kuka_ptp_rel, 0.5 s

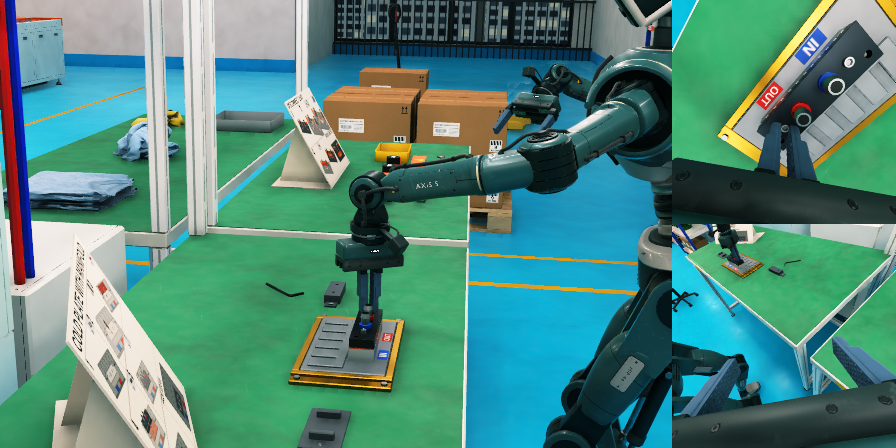R joints -16 65 30 121 -64 75 -49, 365 -287 270, 29 77 -57, 94 -35 0, 110. L joints 58 71 -70 72 84 -77 -48, 444 536 71, -1 0 -100, 74 67 -1, 9. Torso joints 431. Base. Camera -86 1964 626, 37 -89 -26, -92 -39 2

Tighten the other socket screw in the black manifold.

R: PTP_REL {A1 0.07, A2 0.09, A3 0.15, A4 -0.01, A5 0.14, A6 0.10, A7 0.12}
L: PTP_REL {A1 3.49, A2 0.62, A3 -4.82, A4 0.65, A5 1.62, A6 1.00, A7 -16.35}
L: GRIP(0.0)
SET_torso({t1 -1.4})
